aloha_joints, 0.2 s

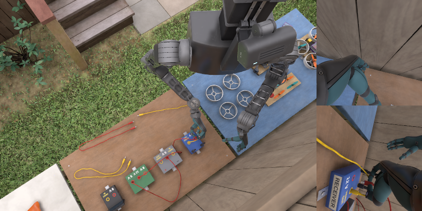R joints -26 20 -42 105 -79 -34 14, 341 -90 94, 78 -44 -45, 48 88 -2, 0, tips 15 37 106, 21 57 108, 7 46 62, -11 43 55. L joints -9 23 -33 124 -4 -82 116, 396 107 174, 25 -58 -78, -44 -78 44, 96, tips 15 12 123, 21 -106 124, 4 -106 125, -13 -107 122. Torso joints 546. Base. Camera 545 -295 1530, -28 -1 -96, 2 100 -2
[-0.154, 0.407, -0.573, 2.166, -0.064, -1.438, 2.033, 1.00, 0.015, 0.012, 0.123, 0.021, -0.106, 0.124, 0.004, -0.106, 0.125, -0.013, -0.107, 0.122, -0.454, 0.351, -0.738, 1.841, -1.387, -0.599, 0.240, 0.00, 0.015, 0.037, 0.106, 0.021, 0.057, 0.108, 0.007, 0.046, 0.062, -0.011, 0.043, 0.055, 0.546, 0.000, 0.000, 0.000]

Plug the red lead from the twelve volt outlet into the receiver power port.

[-0.154, 0.406, -0.573, 2.166, -0.064, -1.438, 2.033, 1.00, 0.015, 0.012, 0.123, 0.021, -0.106, 0.124, 0.004, -0.106, 0.125, -0.013, -0.107, 0.122, -0.451, 0.353, -0.742, 1.831, -1.421, -0.600, 0.277, 0.00, 0.019, 0.051, 0.099, 0.021, 0.045, 0.100, 0.007, 0.046, 0.062, -0.011, 0.043, 0.055, 0.546, 0.000, 0.000, 0.000]
